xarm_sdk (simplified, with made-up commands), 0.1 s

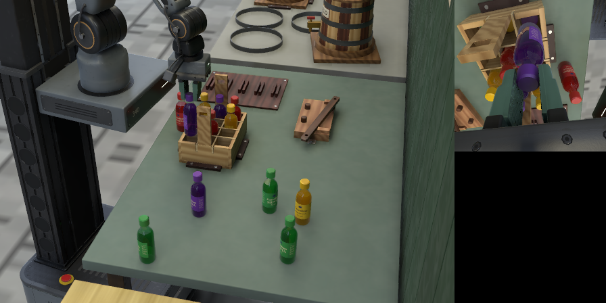R 361 -67 193, 0 0 -100, -99 -16 0, 21. Base. Camera 1018 -1358 993, -33 76 -56, 92 39 -1
arm.set_servo_cartesian([361.4, -66.6, 193.0, -179.9, 0.0, -80.8])
arm.set_gripper_position(186)
base.move(0.0, 0.0, 0.0)

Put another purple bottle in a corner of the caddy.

arm.set_servo_cartesian([361.3, -66.5, 188.0, -179.9, 0.0, -80.8])
arm.set_gripper_position(136)
